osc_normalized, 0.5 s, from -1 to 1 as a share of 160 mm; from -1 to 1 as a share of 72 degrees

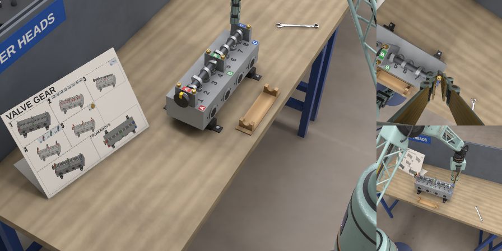R 763 -390 203, 0 0 -100, 38 -92 0, 12. Camera 59 1106 1438, 35 -58 -74, -86 -51 0

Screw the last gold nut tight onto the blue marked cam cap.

[0.000, 0.000, 0.000, 0.001, -0.002, -0.612, 1.00]
